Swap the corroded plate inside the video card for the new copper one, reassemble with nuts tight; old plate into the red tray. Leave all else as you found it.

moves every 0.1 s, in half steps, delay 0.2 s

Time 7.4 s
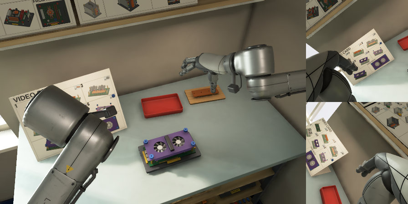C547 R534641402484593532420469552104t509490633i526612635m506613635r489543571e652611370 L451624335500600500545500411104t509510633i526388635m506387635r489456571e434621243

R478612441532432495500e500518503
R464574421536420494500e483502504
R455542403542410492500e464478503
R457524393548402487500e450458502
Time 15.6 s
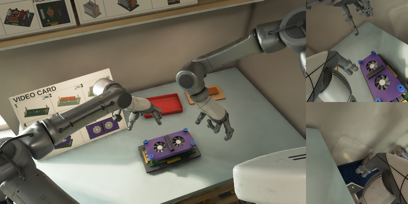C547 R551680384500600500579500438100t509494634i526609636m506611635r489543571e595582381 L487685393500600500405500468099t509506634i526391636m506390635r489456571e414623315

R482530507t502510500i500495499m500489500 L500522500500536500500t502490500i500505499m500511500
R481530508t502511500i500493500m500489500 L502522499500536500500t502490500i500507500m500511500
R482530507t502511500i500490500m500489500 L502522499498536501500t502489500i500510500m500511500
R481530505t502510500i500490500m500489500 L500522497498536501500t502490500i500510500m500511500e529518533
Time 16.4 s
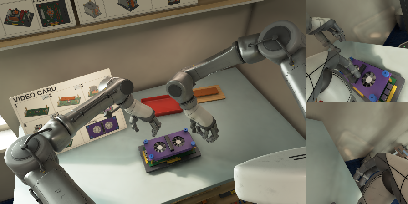C547 R542693387500600499579499438049t513519634i526587635m506583635r489543571e585592384 L486695393501600500402501521049t513481634i526413635m506417635r489456571e422633325

R484526505t500502500i500495500 L502518499498534501500t500498500i500504500
R487522503t500504499i500498499m500497499 L500518497500530503500t500496499m500503499
R490516503t501519495i499491498m500491497r500500498 L502516499501526502500t501481495i499509498m500509497r500500497
R491514502t500500501i500499500m501500500r501500500 L502510499500520500500t500499500i500501500m501500500r500501500
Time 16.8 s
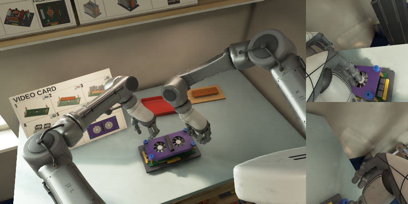C547 R538699389500600499579499438035t514525634i526577635m506575635r489543571e581599385 L486700393501600500412501547035t514475634i526423635m506425635r489456571e429637331

R494510502t500507499i500497500m500496499r500500499 L503506497498514501500t500493499i500504499m500503499r500500499
R497504500t498491502i500504501m500505501r500500501 L502502499t498509502i501497501m500495501r500500502
Ri500502501m500503501r500500501 L502500499501502502500i500498501m500497501
hold
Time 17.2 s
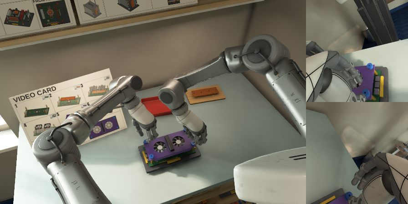C547 R536703390500600500579500438023t516532633i525572635m507571634r489543570e578602385 L486703393501600499421501561023t516467633i525428635m507428634r489457570e433639334

hold
R503512497 L502512496
R503526495 L502526496
R502530496 L502528496
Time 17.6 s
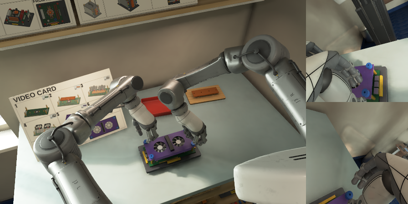C547 R536703390500600500579500438031t515527634i525574636m507574635r489543571e578602385 L486703393500600500421500562031t515473634i525426636m507426635r489456572e433639334

R502524499t500501500i500498500m500499500 L502524499t500499501i500502500m500501500
R503516497t501505500i500494500m500495500 L502516499t501496501i500506500m500505500
R502508496t501508500i500491500m500492500 L502506496t501493500i500509500m500508500
Rt502510500i500494500m500490500 L502500496t502490500i500506500m500510500e505500503
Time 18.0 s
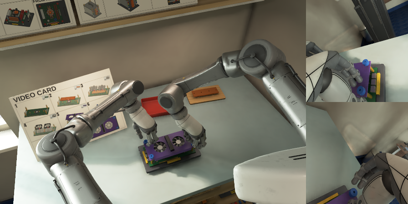C547 R536709389500600500579500438031t515527634i525574636m507574635r489543571e577607386 L486709393500600500421500561031t515473634i525426636m507426635r489456572e434642334

Rt500503500i500494500m500495500 Lt501495500i500506500m500505500e507498505
Rt500503500i500496500m500496500 L502498499t501496500i500504500m500504500
R502500499i500498499m500499499 Lt500499499i500502499m500502499
Rt500506498i499497498m500496498r500500499 Lt501490497i499505498m500506498r500500498
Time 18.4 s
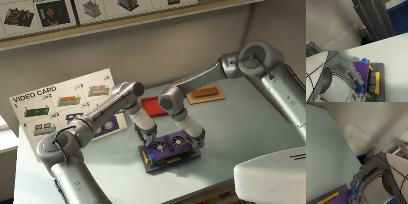C547 R536710389500600500579500438013t516536634i525566636m507566636r489543571e577607386 L486710392500600500421500561013t516464634i526434636m507435636r489456572e434642334

Rt501515495i499492497m499492496r500500497 Lt501483494i498509497m499509496r500500497
Rt502524490i498487495m499487494 Lt501483494i498509497m499509496r500500497
Rt502524490i498487495m499487494r500500497 Lt501483494i498510497m499510496r500500497
Rt502523491i497487495r500500497 Lt501484494r500500497
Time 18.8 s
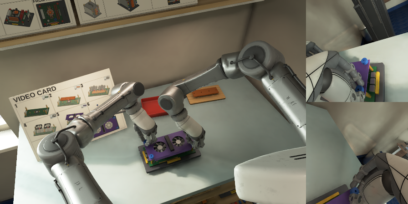C547 R536710389500600500579500438008t517539633i526563635m506563635r489543569e577607386 L486710393500600500421500561008t517461633i525436635m506437635r489456569e434643334

Rt502523491i497487495r500500497 Lt501484494r500500497
R502496499t502523490m500489495r500500497 Lt501484494i499510496r500499497
Rt502523490r500501497 Lt501484494r500499497
Rt501523490r500501497 Lt500484494r500499497
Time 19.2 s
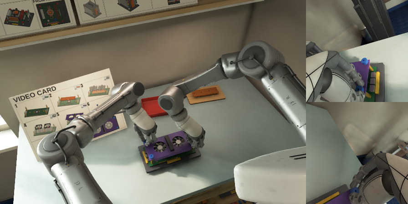C547 R536710389500600500579500438007t517540633i525563635m506562634r489543566e577607386 L486710393500600500421500561007t517461633i525437636m506437635r489456566e434642334

Rt501522491r500501497 Lt500484494r500499497
Rt501522491r500501498 Lt500484494i498508497
Rt501522491r500501498 Lt500484494r500499498
R502496499500472500500t501522491r500501499 L500498497500474500500t500484494r500499499
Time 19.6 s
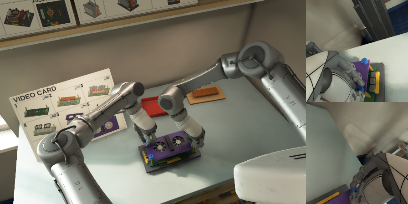C547 R536710389500600500579500438007t517540633i525563635m506562634r489545562e577607386 L486710393500600500421500561007t517461633i526438635m506437635r489455562e434643334

R500496497500424500500t501522491r500501499 L500498497500426500500t500484494e448498455
R499496496500394500500t501522491 L499498496501394502500t500483494i498509497
R498496494502388499500t501522490 L498498494503386500500t500480492i497511496m500511495e425482424
R502496496503394500500t500522490 L499498496502390499500t501476490i497513495m500513493
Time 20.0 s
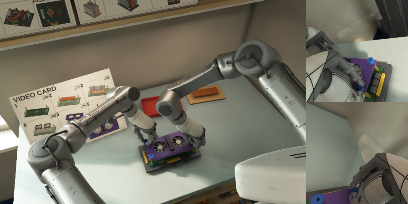C547 R536710389500600499596500471007t517540633i525563635m506562634r489546560e573605384 L486711393499600499404499529007t517460633i526437635m506437635r489454560e428642329

R503496497500404500500t500522491 L502498496502404499500t501477490
R503496497500412500500t500523490 L503500495502414499500t501477491e468506454
R503496497500414500500t500523490m500490495 L503500495503414497500t501477491m499512494e477558452
R503496497502412499500t500523490 L505498496503408497500t500478491
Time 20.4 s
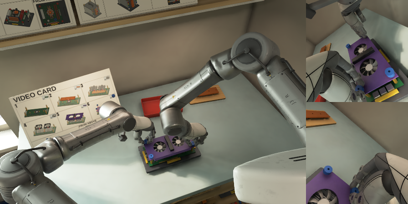C547 R536710389500600499588500547007t517539633i525563635m506562634r489546560e568596380 L486710392498600499411498454006t517460633i526437635m507438635r489454560e415637316

R503496497503406500500t500523490 L505498496503402500500t500479492i497511496m500511495
R504496499501396502500t500523490e518460491 L506500498503394500500t500481492i498511496m500510495
R504496499500388500500t500523490 L507498499503386500500t499482493i498511496
R503498497500386500500t500523490e565480514 L507498499501382502500t499483493i498510496m499509495
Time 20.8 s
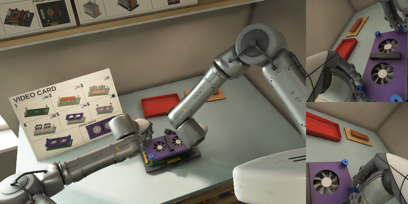C547 R536710388500600500536500593007t517539633i525562635m506562634r489546560e568588376 L486710392500600498463499407007t517460633i525437635m507437635r489454560e412651307

R503498497498384501500t500516494i498491497m500493497e632510542 L506498501501382502500t499488496i498507498m500507497
R504498499498384501500t500505499i500497499m500498499e675534551 L506498501500382503500t500496499i499502500m500502500
R504496499500394503500t500499500i500501500m500499500e657538535 L506498501498392504500t500499500i500499500m500499500e595546567
R504496499501438504500m500501500 L504498499499436506500t500499500m500499500
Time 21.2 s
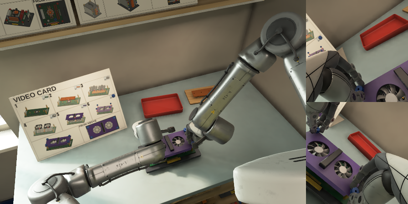C547 R536710388502600499450502587007t517539633i525563635m506562635r489546560e584584380 L487710392502600500549499413007t517462634i526438635m506438635r489454560e424667315

Rt500499500i499500500e532512505 L502498496501478504500t500499500i500498500m500499500
Ri500500499m500501500e514512504 Lt500500499m500499500
R496496498500514500500t500497500i500502500m500503500e511516507 L499498496498512501500t500502499i500496500m500497500
R499498498500556500500t499495500i500506500m500507500r500499504 L502498499498554501500t499506499i500494499m501494499r500501503
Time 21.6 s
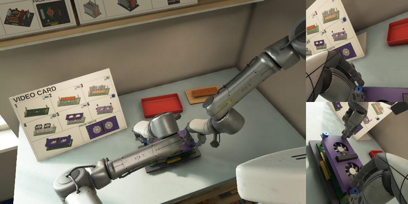C547 R537710388500600500421500561012t516537633i525565635m506564635r489546560e605588384 L487710392500600500579500439011t516463634i526435635m506435635r489454560e437674323

R499498498500596500500t499494500r500499506e457542514 L499498498500596500500i500493500m501495500r500501506e416448450
R496500495500614500500i500503500r500499507 L496498495500614497500t499504501i500497500r500501506
R493500495500618500500t500499500r500499506e414544508 L495498494500618497500r500501506
R497500497500618497500r500498505 L496496495500618497500r500501505
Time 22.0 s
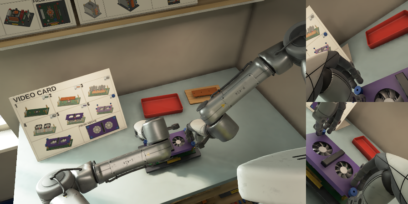C547 R537710389500600499460500592023t515531634i525570635m506570635r489545565e603594386 L488710392499600499540499408023t516468633i526429635m507430635r489455565e428668318

R499500498500616497500r500499503 L497494497502616496500r500501504e448414468
R502500499500604497500 L499496498501604494500
R503500500500592497500m501500500r500500501 L498494501499592496500
R503500500502588499500e462530497 L498494501500586497500
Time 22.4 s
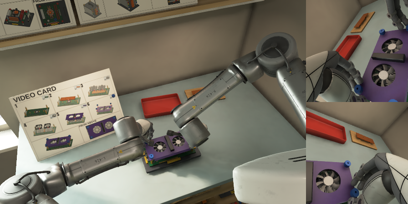C547 R536710388499600499545501589024t515531634i526570635m506571635r489543571e588604388 L487711391498600499454498411024t515469634i526429635m507429635r489456571e413652308

R502500499502586499500 L498494501500584497500e520452540
R499498498500584500500 L500494503500582497500e527508537
R500500500500592500500 L504494502499592498500e542552546
R503500500500606500500t500498500i500501500 L506496501497608500500
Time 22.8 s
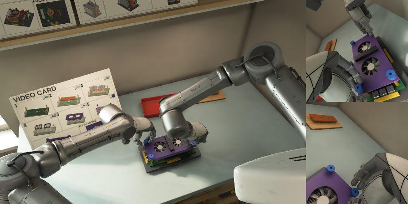C547 R536710389500600500591500542024t515531634i526570635m507571635r489543571e581611388 L485711392499600500410499457024t515469634i526429635m507429635r489456571e413636313

R506502501498614501500t500502500i500497500m500497500 L507498499497616500500t501496500i500503500m500504500
R507502502498616501500i500496500m500496500 L508498501497618500500t501495500i500504500m500505500
R506502501500586500500m500496500 L507496499497588500500i500504500m500501500
R503500500500538500500t500502501i500496500m500496500 L506496498496540501500t501497500i500504500m500498500
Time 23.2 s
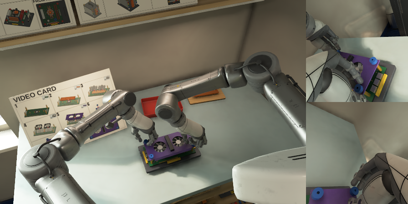C547 R535710389500600500593500462022t515531634i526569635m507569635r489543571e583621389 L486711393500600501407500536020t516467634i526431635m507431636r489456571e424645325

Rt500502501i500497500m499500500 Lt500497499i499501500m500503499
Rt500503500 Lt501489496i499505498m499509497r500500498
Rt500501500i500501500m500499500 Lt502479492i498509496m499513495r500500497
Rt501508498i499497499m500495499r500500498 Lt503475490i498512496m499513495r500500497
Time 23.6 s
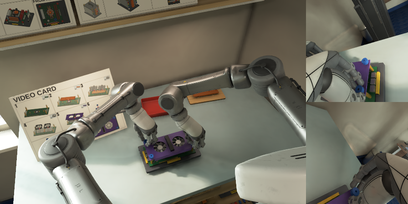C547 R536710389501600500579500438016t516534634i526565635m507567635r489543571e588625390 L486710393500600500421501561013t516463634i525434635m507433635r489456571e434645333

Rt501517494i498491497m500490496r500500497 Lt502476490i498510497r500500497
Rt502525490i498487495m499486494r500500497 Lt502477491r500500497
Rt502522491r500500497 Lt502477490r500500497
R502498499t502522491i498487495m499487494r500500497 Lt502477490r500499497
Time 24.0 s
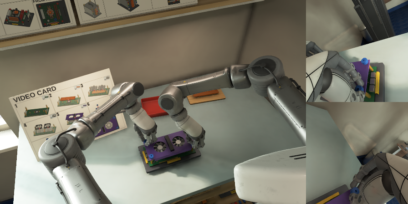C547 R536710389500600500579499438010t517539633i525564635m507566635r489543570e588625390 L486711393500600499421501561007t517460633i525437634m506437634r489456568e434645334

Rt502521491r500500497 Lt501479492i499509497m500510496r500499497
Rt501521491m500488495r500500497 Lt501481493i499508497m500509496r500499497
R502498499500488500500t501521491r500501497 L502498496501490502500t500483493i499507497m500508496r500499497
R502498499501446502500t501520492i498488496m501489495r500501497 L502498496501446502500t500485495i499506498m500507497e461496467
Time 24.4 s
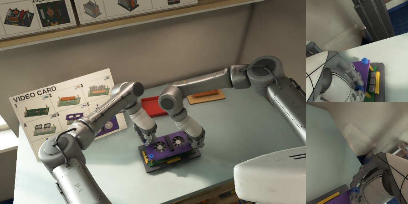C547 R536710389500600500579499439007t517541633i526563634m505564634r489543565e588625390 L486710393500600499421501561007t517460633i525437634m506437635r489455563e434645334

R500498497501404502500t501519492i498489496r500501497e458462490 L499498496503402500500t500487495i499504498m500506497r500499498
R499498496500386500500t501518493m500490496r500501498 L498498494502384499500t500485494i499505498m500507497
R500498497502384499500t500516494i498491497m499491496 L497498497502384499500t500484494i499506498
R502498496502394499500t500514495i498492498m499492497r499502499 L500498497502394499500t500481492i498509497m499510495
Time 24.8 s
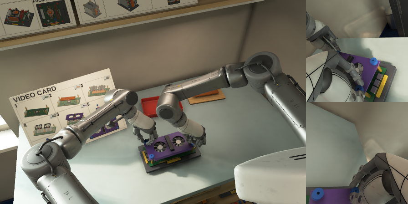C547 R536710389499600500599501484007t517540633i526563635m507564635r489545562e583621389 L486710392498600500401499516008t517460633i525436634m507436635r489454560e425644326

R503498497500404500500t500513496i498493498m500493497 L503498497503406497500t501479491i498511496m499512494
R503500497500410500500t500512496 L503500497503410497500t501478491e476532455
R503500497500410500500t500510497i498494498m500495498 L505498496503410500500t501478491i498511496m500512495
R503498497500410500500t500509497i499496498m500496498 L506498498503408500500t501477491
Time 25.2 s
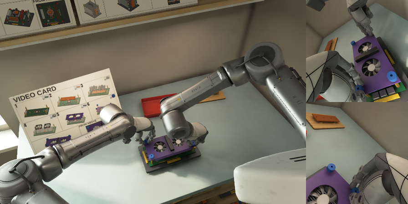C547 R536710389500600500581500559008t517539633i526562635m506564635r489547560e581611388 L486711392499600499419499442007t517459633i526436634m506437634r489454560e414642312

R503498497500400500500t500508497e536458497 L504498499503398500500t500478491
R503500497500390500500t500509497 L504498499501388502500t500478491i498510497m500511495
R506498498501386502500t500513495i499494498m500494497 L506500501501382502500t500481492i498509497m500510495
R506498498500384503500t500514495e579460495 L505500503501382502500t500485495i499507498m500508497
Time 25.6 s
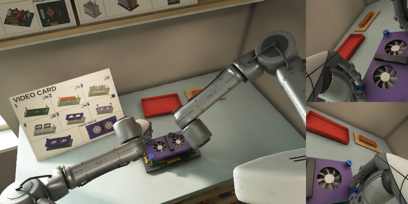C547 R536710389501600500519500598008t517539633i525563634m506564635r488547560e587602387 L486711391501600499480499402007t517459633i526437634m506437634r489454560e414656307

R504498499498384501500t500505498i499497499m500498499 L504498502500382503500t500494498i500502499m500503499
R504498499498390501500t500499500i499500500m500501500e573474492 L504498502498386504500t500499500i500499500m499500500e598544573
R504498499500430503500t500499500i500501500e553492496 L504498499499426506500t500499500m500499500
R503498500500474503500t500499500i500501500m500501500 L503498497499472506500t500499500i500499500m500499500
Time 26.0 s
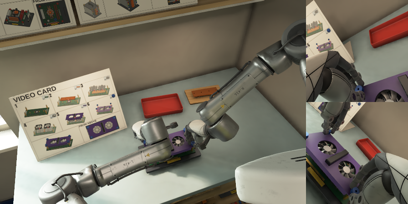C547 R536710388501600500436501577009t517539633i526563635m506564635r488547560e602593386 L487710392502600500563498423008t517461633i526437634m507436635r489454560e429672317

Rt500498500m500501500 Lt500500499i500498500
R499498498500508500500t499497500i500502499m500503500 L499498498498506501500t500502499i500497500m500498499
R499498498500548500500t499496500i500503499m500504500 L499498498498546501500t500504499i500495500m500496499e459472482
R499498498500592500500t500498500i500503500m500503500 L499498498500590500500m500496500
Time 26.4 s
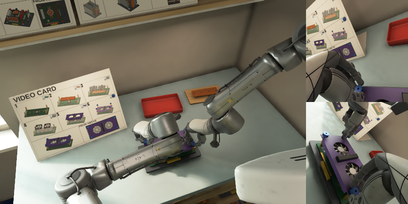C547 R537710388500600500421500561013t516536633i526565635m506566635r488547560e609591385 L487710392500600500579500438012t516462633i526434635m507434635r489454560e438676323

R497498497500614500500t500498500r500499503e436548516 L496496495502612499500t500502500i500499500e406440438
R496500495502618499500t500498501i500502501m500501500r501497506 L495498494500618497500t500502501r500502505
R495500497500618497500i500502501r501497507 L495498494500620497500t499503501i500500501r500503507
R499500498500618497500t500498501r500498507 L497496497500618497500r500502508
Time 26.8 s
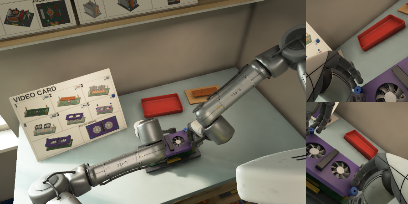C547 R537710389499600499477501597019t516533633i526568635m506570635r489546562e602598388 L487710392499600499523499403019t516466633i526431635m507430635r489454560e424667315

R502500499502608499500e438544499 L497494500502608496500m500499501r500501506e464410488
R502500499502596499500r500500503e445530496 L498496501502596496500i500499500r500500504
R500498497499592498500 L498496501500590497500
R502498499499588498500 L498494501499586498500r500500501e518444542
